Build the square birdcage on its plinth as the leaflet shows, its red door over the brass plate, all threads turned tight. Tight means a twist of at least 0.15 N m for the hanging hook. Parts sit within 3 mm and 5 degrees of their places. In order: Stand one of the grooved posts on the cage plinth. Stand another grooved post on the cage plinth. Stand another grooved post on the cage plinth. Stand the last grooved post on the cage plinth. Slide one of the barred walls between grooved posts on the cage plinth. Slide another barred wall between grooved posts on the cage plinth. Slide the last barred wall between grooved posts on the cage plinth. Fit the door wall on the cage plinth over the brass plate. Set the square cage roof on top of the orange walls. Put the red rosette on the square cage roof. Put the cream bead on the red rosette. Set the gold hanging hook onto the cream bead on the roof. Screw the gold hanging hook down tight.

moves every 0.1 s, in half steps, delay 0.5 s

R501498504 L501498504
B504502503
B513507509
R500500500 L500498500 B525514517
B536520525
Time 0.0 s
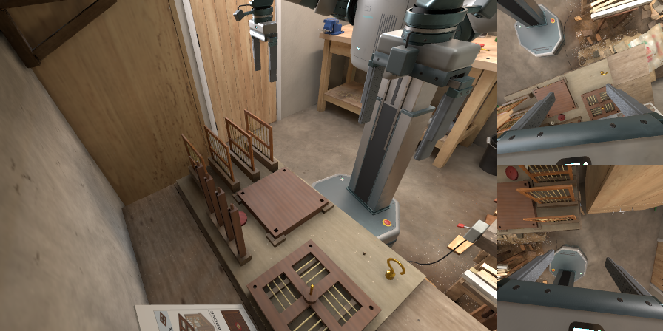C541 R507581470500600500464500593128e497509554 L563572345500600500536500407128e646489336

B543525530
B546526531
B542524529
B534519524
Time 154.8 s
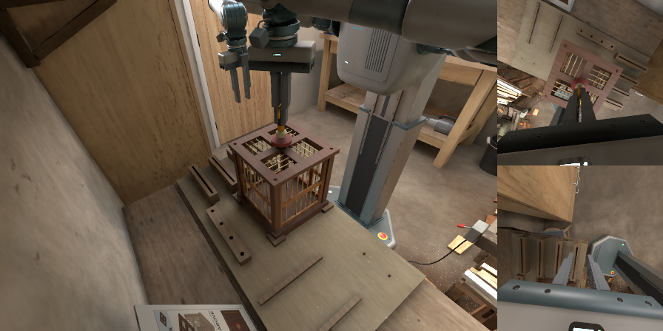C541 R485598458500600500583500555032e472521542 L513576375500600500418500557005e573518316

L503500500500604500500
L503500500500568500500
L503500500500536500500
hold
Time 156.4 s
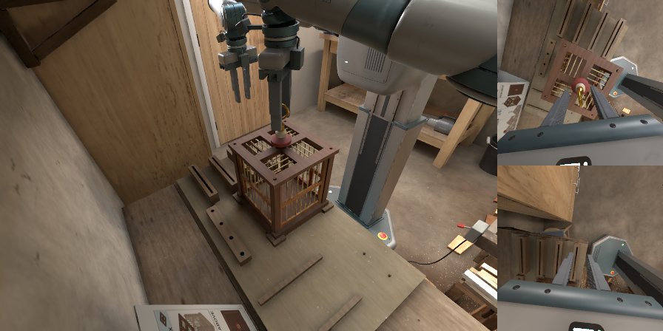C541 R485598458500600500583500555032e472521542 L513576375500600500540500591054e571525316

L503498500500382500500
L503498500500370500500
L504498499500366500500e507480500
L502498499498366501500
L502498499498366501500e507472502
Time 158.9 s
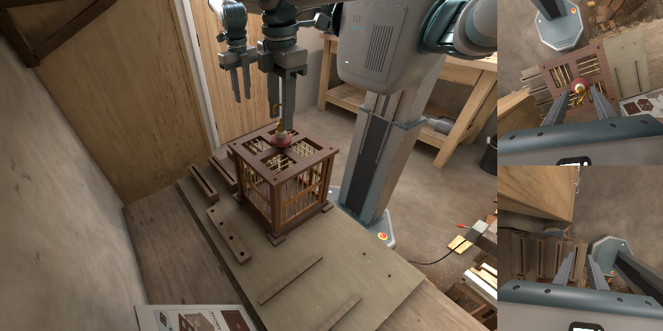C541 R485598458500600500583500555032e472521542 L513576375501600500556500417054e577500321

L503498500501378502500
L503498500498396501500
L503498500498432501500
L503498500500466500500
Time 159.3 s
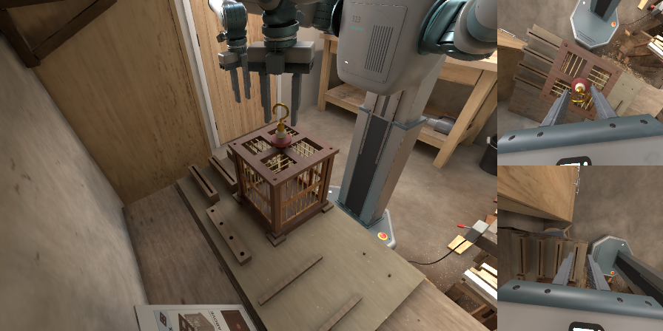C541 R485598458500600500583500555032e472522542 L513576375501600500596499472054e578495323

hold
hold
hold
hold
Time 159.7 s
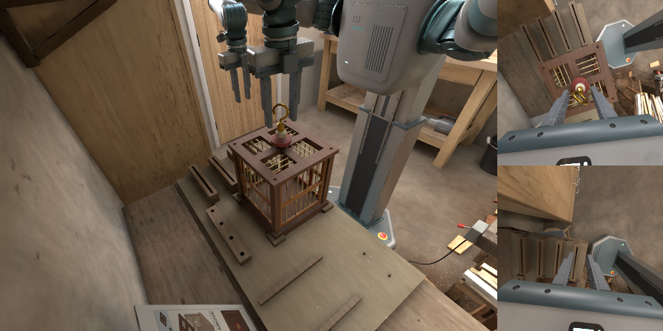C541 R485598458500600500583500555032e472522542 L513576375500600500587500549054e579487327

L503500500500500500460
L503500500500500500460
L503500500500500500460
L503498500500500500493
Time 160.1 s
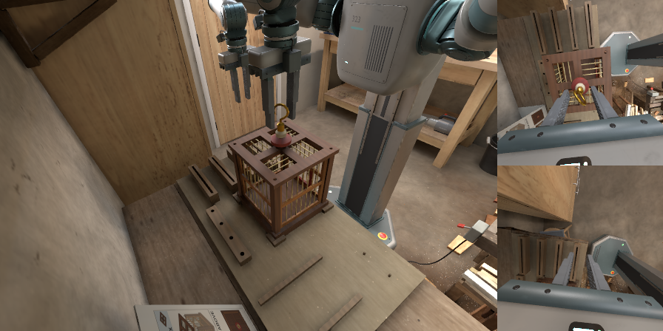C541 R485598458500600500583500555032e472522542 L513576375500600500583500556054e579487327

hold
L504500499500500500495
hold
hold
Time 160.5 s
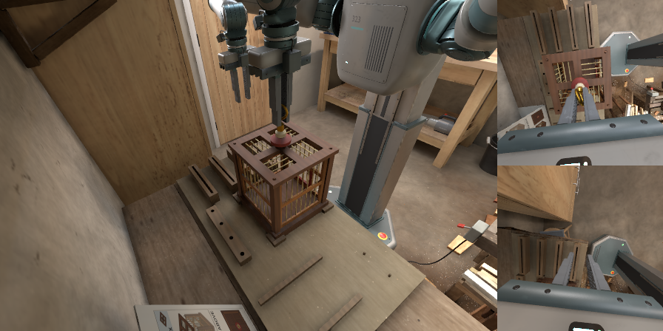C541 R485598458500600500583500555032e472522542 L512576375500600500583500556009e579487327

L503500500500516500500
L503500500500546500500
L503500500500580500500e492526486
L502500499500608500500
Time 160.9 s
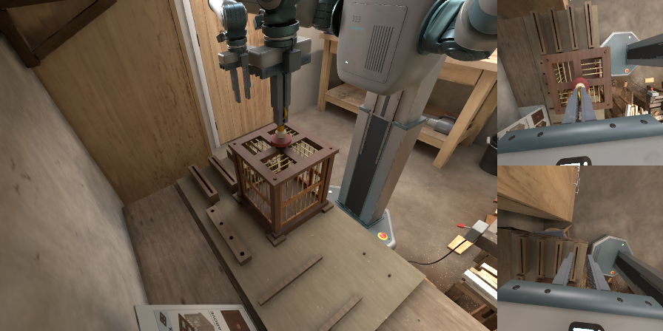C541 R485598458500600500583500555032e472522542 L513576375500600500583500556006e579487327

L504500499500624500500
L504500499500630500500e490544480
L503500500500632500500
L503500500500634500500e489538486
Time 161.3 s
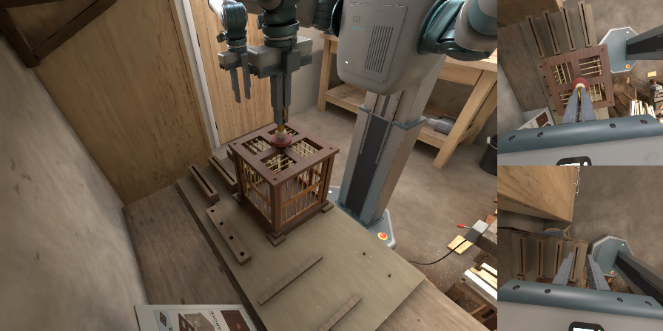C541 R485598458500600500583500555032e472522542 L513576376500600500593500538005e579489326

L503500500500634500500
L503500500500634500500
L503500500500634500500e490538487
L503500500500634500500
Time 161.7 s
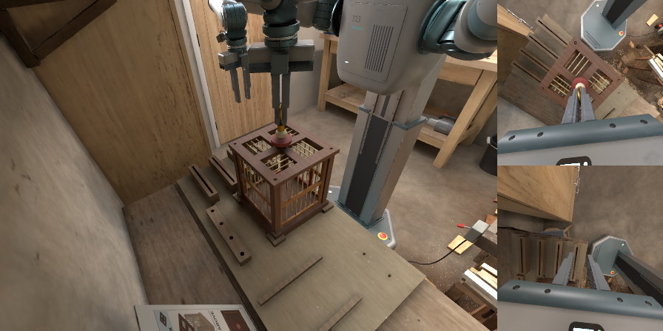C541 R485598458500600500583500555032e472521542 L513576375500600500597500474005e578494323

L502500499500628500500
L503500500500614500500e492528493
L503500500500586500500
L503500500500550500500
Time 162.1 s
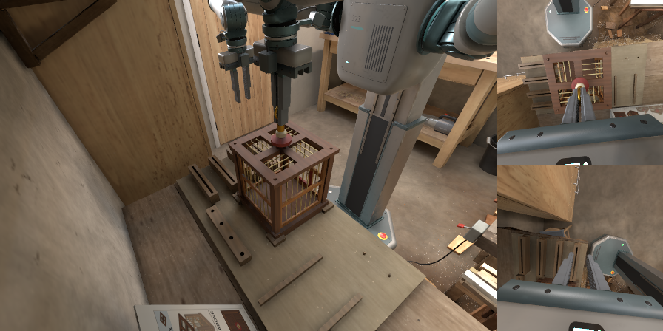C541 R485598458500600500583500555032e472521542 L513576375500600500550500414005e577500320

L503500500500522500500
hold
hold
hold
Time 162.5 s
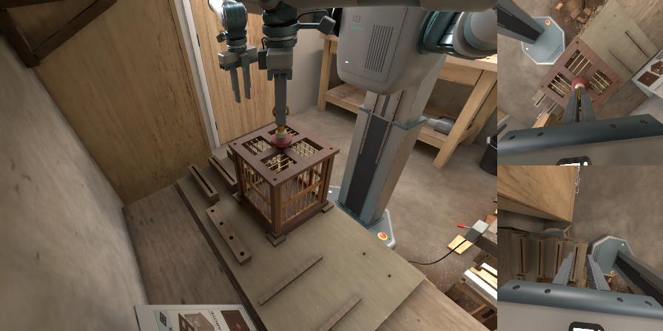C541 R485598458500600500583500555032e472521542 L513576375500600500480500402005e576506319

L504500499500526500506
L504500499500552500500
L504500499500582500500
L503500500500596500500e492522496
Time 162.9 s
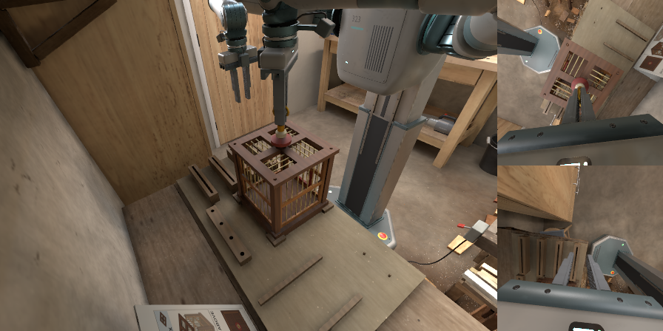C541 R485598458500600500583500555032e472521542 L513576375500600500466500406005e575507318

L503500500500596500500
L503500500500586500500
L503500500500558500500
L503500500500532500506
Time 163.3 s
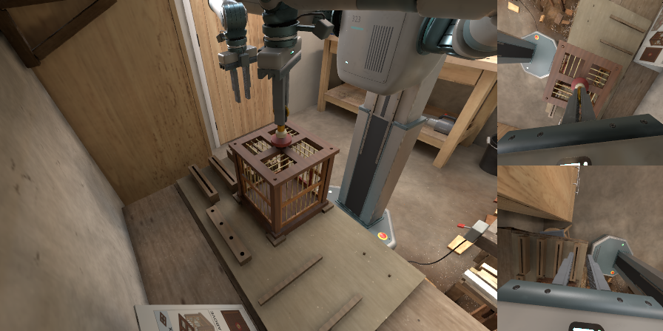C541 R485598458500600500583500555032e472521542 L513576375500600500450500413006e575508318

L503500500500514500506
hold
L504500499502504499506
hold
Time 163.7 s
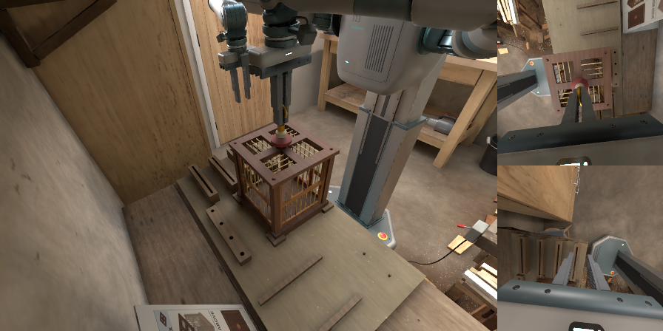C541 R485598458500600500583500555032e472521542 L513576375500600500412500452007e574512317

hold
hold
L503500500500502500540
L503500500500502500540
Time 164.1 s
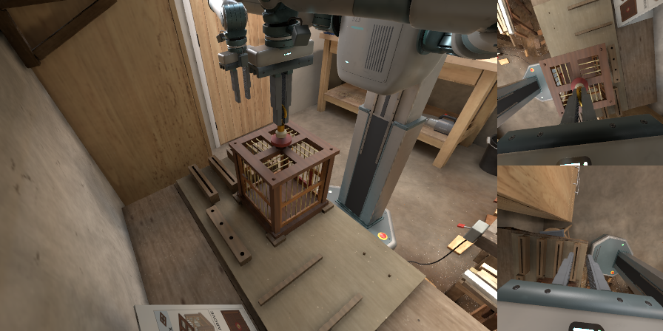C541 R485598458500600500583500555032e472521542 L513576375500600499410499457008e574512317

L503498500500502500523
hold
hold
hold
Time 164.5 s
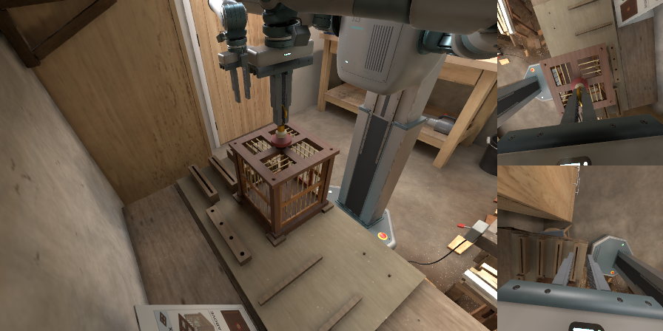C541 R485598458500600500583500555032e472521542 L513576375500600500410500457037e574512317

L508500491
L518500474500498500500
L541500449
L572502423e589512448
L604502409500498500500e620516437
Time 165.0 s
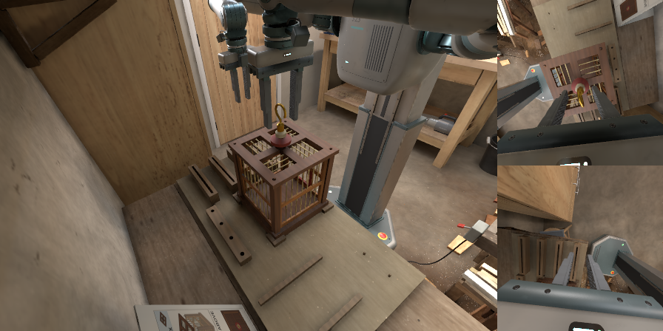C541 R485598458500600500583500555032e472521542 L513576375500600500409500458060e574512317

L626504405e642520435
L636504407500500500500e654524441
L639504412
L632504420
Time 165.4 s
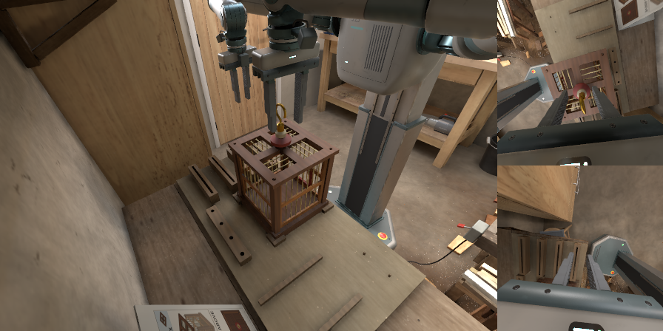C541 R485598459500600499583500555032e472521542 L518577368500600500410500457060e582514312

L621504428
L597502442
L570500460499502498500
L540500477
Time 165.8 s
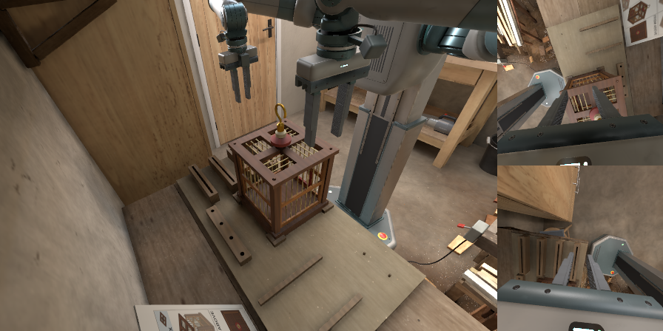C541 R485598458500600500583500555032e472521542 L540578352499600500410499457060e608517302

L520498490
hold
hold
hold
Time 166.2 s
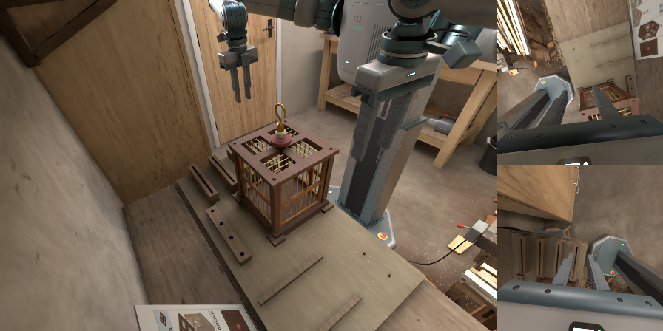C541 R485598458500600500583500555032e472522542 L557578342499600500410499457060e630523298

hold
hold
hold
L501498504
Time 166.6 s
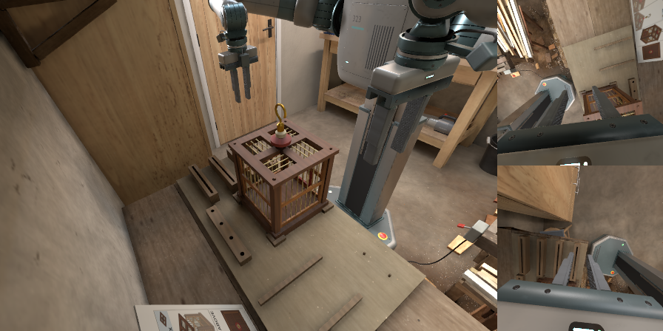C541 R485598458500600500583500555032e472522542 L560578340500600500409500458060e632524298

hold
L501498504
hold
hold
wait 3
